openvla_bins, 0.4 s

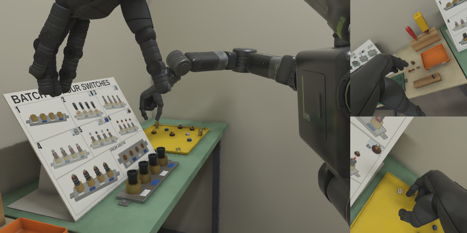R -87 1 1046, 2 98 22, -94 -6 34, 17, tips 15 25 124, 15 69 125, 6 43 74, -10 40 66, -22 39 60. L -72 -37 314, 2 97 22, 99 1 -13, 96, tips 15 12 123, 21 -106 124, 4 -106 125, -13 -107 122, -28 -104 102. Base. Camera 343, -2 -98 -22

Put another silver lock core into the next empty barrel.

102 120 193 128 128 128 45 128 128 128 128 128 128 128 128 128 128 128 128 128 128 128 128 128 128 128 128 128 255 128 128 128 128 128 128 128 128 128 128 128 128 128 128 128 128 128 128
